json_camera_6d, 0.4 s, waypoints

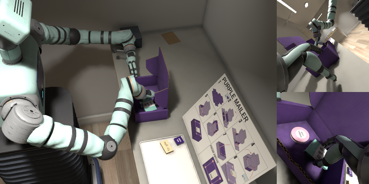R 48 56 1370, -1 66 75, 94 -25 23, 50, tips 13 8 105, 18 70 106, 3 71 105. L -29 -92 1484, 14 95 26, -19 -24 95, 81, tips 13 10 103, 18 -90 104, 4 -90 105. Base. Camera 1956, 0 -66 -75
{"right": {"position": [0.048, 0.056, 1.370], "rotation": [-0.340, -0.707, 0.621, 0.940, -0.249, 0.231], "gripper": 0.050, "thumb": [0.013, 0.008, 0.105], "index": [0.018, 0.070, 0.106], "middle": [0.003, 0.071, 0.105]}, "left": {"position": [-0.029, -0.092, 1.484], "rotation": [-0.971, 0.184, -0.150, -0.192, -0.235, 0.953], "gripper": 0.081, "thumb": [0.013, 0.010, 0.103], "index": [0.018, -0.090, 0.104], "middle": [0.004, -0.090, 0.105]}, "base": [0.000, 0.000, 0.000]}

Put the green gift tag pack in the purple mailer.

{"right": {"position": [0.049, 0.072, 1.387], "rotation": [-0.331, -0.708, 0.624, 0.943, -0.248, 0.220], "gripper": 0.036, "thumb": [0.013, 0.018, 0.104], "index": [0.018, 0.063, 0.105], "middle": [0.003, 0.068, 0.105]}, "left": {"position": [-0.030, -0.089, 1.488], "rotation": [-0.971, 0.181, -0.154, -0.198, -0.256, 0.946], "gripper": 0.073, "thumb": [0.013, 0.010, 0.103], "index": [0.018, -0.087, 0.105], "middle": [0.004, -0.075, 0.107]}, "base": [0.000, 0.000, 0.000]}
